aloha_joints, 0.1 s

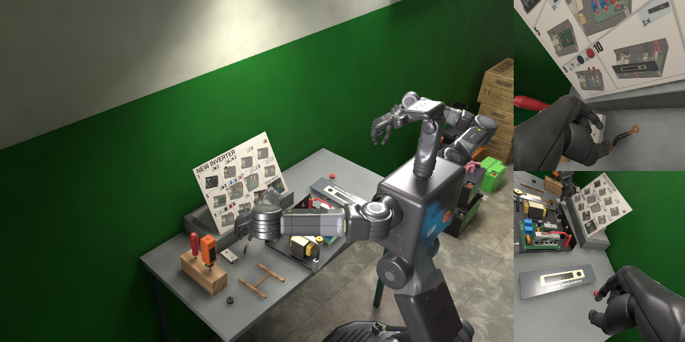R joints 124 91 -112 111 110 -68 -27, 373 -383 270, 0 0 -100, 70 71 0, 7, tips 15 31 124, 15 62 125, 6 43 74, -10 40 66, -21 39 60. L joints 88 46 -113 98 47 -79 98, 505 312 71, -11 14 -98, -80 -59 0, 11, tips 15 -29 124, 15 -65 125, 6 -44 75, -10 -40 66, -21 -39 60. Torso joints 364. Base. Camera -532 1252 1375, 59 -57 -57, -70 -71 -1
[1.542, 0.802, -1.968, 1.713, 0.825, -1.381, 1.713, 0.11, 0.015, -0.029, 0.124, 0.015, -0.065, 0.125, 0.006, -0.044, 0.075, -0.010, -0.040, 0.066, -0.021, -0.039, 0.060, 2.168, 1.593, -1.956, 1.936, 1.917, -1.184, -0.465, 0.07, 0.015, 0.031, 0.124, 0.015, 0.062, 0.125, 0.006, 0.043, 0.074, -0.010, 0.040, 0.066, -0.021, 0.039, 0.060, 0.364, 0.000, 0.000, 0.000]

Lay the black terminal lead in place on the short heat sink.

[1.533, 0.801, -1.968, 1.708, 0.818, -1.374, 1.717, 0.11, 0.015, -0.029, 0.124, 0.016, -0.065, 0.125, 0.006, -0.044, 0.075, -0.011, -0.040, 0.066, -0.021, -0.039, 0.059, 2.168, 1.593, -1.956, 1.936, 1.918, -1.184, -0.465, 0.07, 0.015, 0.031, 0.124, 0.015, 0.063, 0.125, 0.006, 0.044, 0.074, -0.010, 0.041, 0.065, -0.021, 0.039, 0.060, 0.364, 0.000, 0.000, 0.000]
